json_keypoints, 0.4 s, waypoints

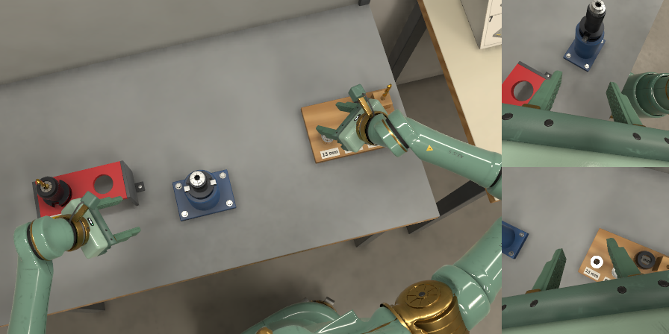R 500 -345 1012, 61 22 -76, 35 -94 0, 61. L 524 150 1042, 3 -64 -77, -100 -4 -1, 66. Camera 204 16 2240, 23 -12 -97, -50 -87 -1
{"right": {"points": [426.8, -372.1, 1104.0, 485.5, -307.4, 1012.4, 513.6, -383.2, 1012.5]}, "left": {"points": [520.5, 226.6, 1134.3, 481.6, 147.7, 1042.1, 567.3, 151.4, 1042.7]}}

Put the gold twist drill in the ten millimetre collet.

{"right": {"points": [410.0, -504.9, 1074.4, 480.3, -452.6, 982.9, 493.0, -532.4, 982.8]}, "left": {"points": [520.6, 226.7, 1134.3, 481.7, 147.8, 1042.0, 567.4, 151.5, 1042.6]}}
